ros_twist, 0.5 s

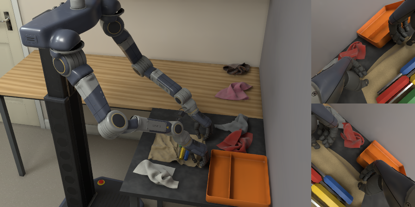R 579 -46 15, 2 6 -100, 97 25 3, 11, tips 15 34 124, 21 60 125, 4 59 125, -12 59 122, -28 60 109. L 566 133 16, 2 -6 -100, -99 10 -3, 11, tips 15 -33 125, 21 -58 126, 4 -59 126, -13 -59 122, -28 -61 109. Base. Camera 761 -1295 1129, -25 81 -54, 96 29 -1

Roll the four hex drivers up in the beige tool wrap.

right_twist: {linear: {x: -0.008, y: 0.000, z: 0.000}, angular: {x: 0.00, y: 0.00, z: 0.00}}
right_gripper: {position: 0.000}
right_thumb: {thumb_x: 0.000, thumb_y: 0.013, thumb_z: 0.000}
right_index: {index_x: 0.000, index_y: -0.020, index_z: -0.001}
right_middle: {middle_x: 0.000, middle_y: -0.016, middle_z: -0.001}
right_ring: {ring_x: 0.000, ring_y: -0.020, ring_z: 0.000}
right_little: {little_x: 0.000, little_y: -0.020, little_z: 0.000}
left_twist: {linear: {x: -0.008, y: -0.002, z: 0.001}, angular: {x: 0.00, y: 0.00, z: 0.00}}
left_gripper: {position: 0.000}
left_thumb: {thumb_x: 0.000, thumb_y: -0.021, thumb_z: 0.000}
left_index: {index_x: 0.000, index_y: 0.021, index_z: -0.003}
left_middle: {middle_x: 0.000, middle_y: 0.018, middle_z: 0.001}
left_ring: {ring_x: 0.000, ring_y: 0.020, ring_z: 0.000}
left_little: {little_x: 0.000, little_y: 0.020, little_z: 0.000}
cmd_vel: {linear: {x: 0.000, y: 0.000}, angular: {z: 0.000}}
